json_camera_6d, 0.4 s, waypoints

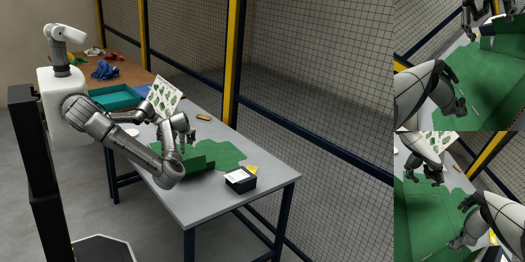R -57 80 1742, -2 88 48, 39 -44 81, 82, tips 11 2 134, 25 101 136, 7 99 135, -11 43 71. L -171 57 1896, 3 90 44, -99 10 -13, 26, tips 15 -22 123, 17 -81 124, 7 -47 81, -11 -43 71. Base. Camera 1063, 2 -88 -48
{"right": {"position": [-0.057, 0.080, 1.742], "rotation": [-0.922, -0.199, 0.332, 0.387, -0.437, 0.812], "gripper": 0.082, "thumb": [0.011, 0.002, 0.134], "index": [0.025, 0.101, 0.136], "middle": [0.007, 0.099, 0.135], "ring": [-0.011, 0.043, 0.071]}, "left": {"position": [-0.171, 0.057, 1.896], "rotation": [0.163, 0.432, -0.887, -0.986, 0.101, -0.132], "gripper": 0.026, "thumb": [0.015, -0.022, 0.123], "index": [0.017, -0.081, 0.124], "middle": [0.007, -0.047, 0.081], "ring": [-0.011, -0.043, 0.071]}, "base": [0.000, 0.000, 0.000]}

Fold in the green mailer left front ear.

{"right": {"position": [-0.079, 0.087, 1.782], "rotation": [-0.796, -0.301, 0.526, 0.606, -0.392, 0.692], "gripper": 0.080, "thumb": [0.011, 0.003, 0.133], "index": [0.025, 0.098, 0.135], "middle": [0.007, 0.099, 0.135], "ring": [-0.011, 0.043, 0.072]}, "left": {"position": [-0.245, 0.055, 1.900], "rotation": [0.242, 0.459, -0.855, -0.969, 0.162, -0.187], "gripper": 0.022, "thumb": [0.015, -0.020, 0.125], "index": [0.018, -0.073, 0.123], "middle": [0.007, -0.047, 0.081], "ring": [-0.011, -0.043, 0.071]}, "base": [0.000, 0.001, 0.000]}
